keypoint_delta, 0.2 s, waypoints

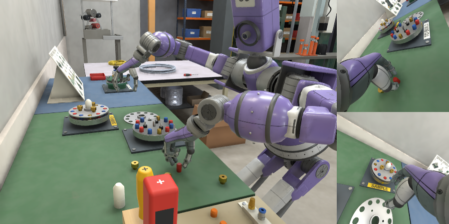R -177 284 1072, 0 100 0, -100 0 0, 57, tips 15 11 125, 24 83 126, 6 83 126, -10 40 66. L 42 401 667, 0 100 0, 84 0 -54, 22, tips 15 -28 124, 24 -65 125, 6 -65 125, -10 -40 66. Base. Camera 436, 1 34 94, 100 -2 0

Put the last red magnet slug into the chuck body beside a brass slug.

R500500500505500500496500500t500500500i500500500m500500500r500500500 L500507500493500504507500495t500496500i500505500m500505500r500500499 B500500500
